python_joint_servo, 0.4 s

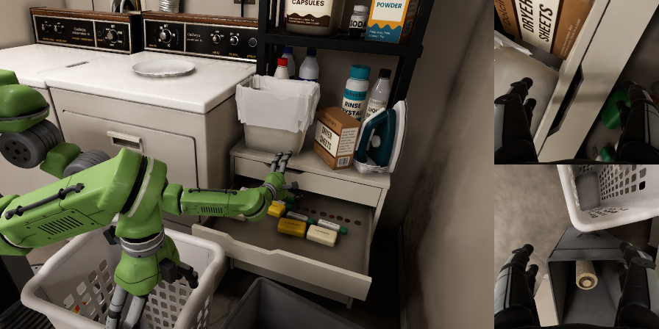R joints -14 81 31 5 110 160 44, 662 -51 774, 0 0 -100, 17 99 0, 126, tips 18 -74 147, 18 74 147, -18 74 147, -18 -74 147. L joints 16 61 0 31 77 73 -90, 727 618 670, 20 97 -10, 40 -17 -90, 126, tips 19 78 144, 18 -75 146, -18 -75 145, -18 76 145. Torso joints 266. Camera 912 -305 1249, -31 81 -51, 93 37 3
right.servo_j([-0.244, 1.414, 0.538, 0.090, 1.918, 2.789, 0.761])
right.gripper.move(0.126)
right.move_thumb(0.018, -0.074, 0.147)
right.move_index(0.018, 0.074, 0.147)
right.move_middle(-0.018, 0.074, 0.147)
right.move_ring(-0.018, -0.074, 0.147)
left.servo_j([0.287, 1.072, 0.003, 0.533, 1.342, 1.277, -1.577])
left.gripper.move(0.126)
left.move_thumb(0.019, 0.078, 0.144)
left.move_index(0.018, -0.075, 0.146)
left.move_middle(-0.018, -0.075, 0.145)
left.move_ring(-0.018, 0.076, 0.145)
torso.move(0.266)

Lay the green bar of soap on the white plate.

left.servo_j([0.254, 1.141, -0.023, 0.501, 1.369, 1.472, -1.414])
left.gripper.move(0.117)
left.move_thumb(0.019, 0.070, 0.147)
left.move_index(0.018, -0.070, 0.147)
left.move_middle(-0.018, -0.070, 0.147)
left.move_ring(-0.018, 0.070, 0.147)
